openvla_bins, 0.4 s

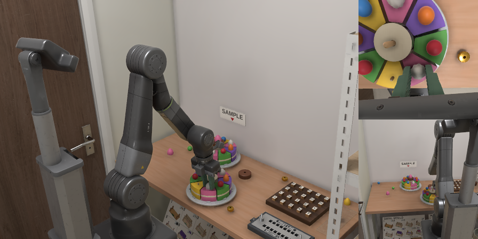R 116 257 1640, 16 86 49, 72 24 -65, 24. Base. Camera 999, -7 -91 -41

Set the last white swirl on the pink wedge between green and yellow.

128 126 127 127 129 130 90 128 128 128
